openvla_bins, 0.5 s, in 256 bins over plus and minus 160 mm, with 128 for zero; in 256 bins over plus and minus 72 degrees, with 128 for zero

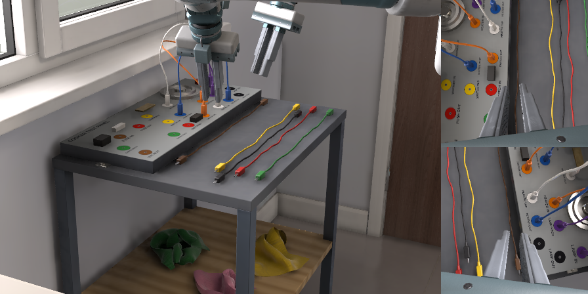R 102 -197 1890, -32 94 12, -73 -32 61, 19. L -18 -119 1670, 7 72 69, 96 15 -25, 19. Base. Camera 1394, 1 -93 -36

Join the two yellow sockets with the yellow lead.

153 131 134 156 129 104 38 135 144 85 94 127 141 38 128 128 128
